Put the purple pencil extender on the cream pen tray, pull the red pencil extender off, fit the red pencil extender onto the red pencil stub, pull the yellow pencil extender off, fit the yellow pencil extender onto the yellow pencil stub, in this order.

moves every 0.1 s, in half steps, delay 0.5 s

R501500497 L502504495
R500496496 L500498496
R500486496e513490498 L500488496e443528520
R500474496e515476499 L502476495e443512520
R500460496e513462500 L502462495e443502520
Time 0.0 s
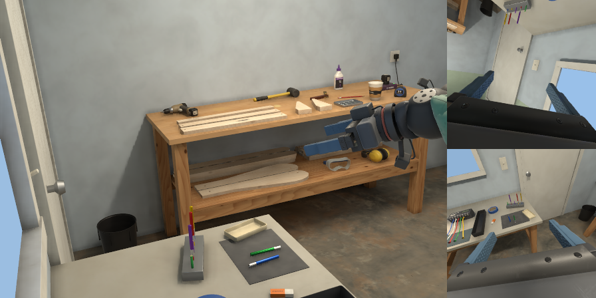C519 R625609587407535487483493598110e742684640 L542575464420533549449504414110e636569317

R500450496e506456504 L502452495e441500521
R500446496e504454503 L499450494e439500522
R500456496e511460499 L499458494e441500521
R500456496e512460501 L502458495e439500522
R500460496e515462499 L502462495e439502522
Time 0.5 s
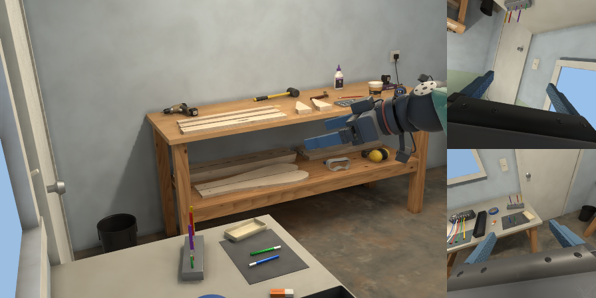C519 R625604587407535487483493598110e742678641 L543570464420533549449504414110e636564317

R502458495e513462500 L502462495e439502522
R500458496e513462500 L500460496e439500522
R500460496e515462499 L502462495e439502522
R500462496e517464498 L502464495e439504522
R502460495e515462499 L502462495e437502523
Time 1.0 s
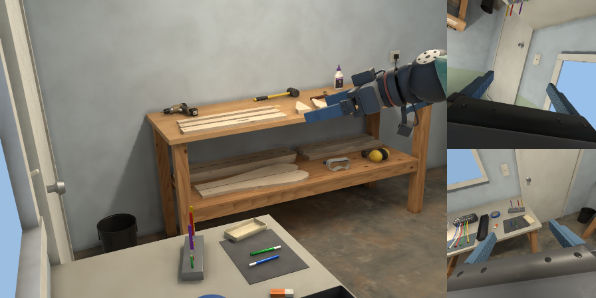C519 R625590587407535487483493598110e741666641 L543556464419533549449504414110e636552317

R500458496e513462500 L499462494e437504523
R500462496e516464496 L499466494e437502523
R500474496e523474493 L502478495e439506522
Re522488495 L502492495e437522523
hold
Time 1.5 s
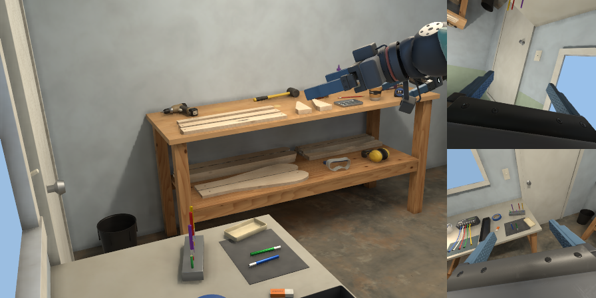C519 R625579587407535487483493598110e741655641 L543545464420533549449504414110e636541317

L500502496
hold
hold
L496510500
L488522508
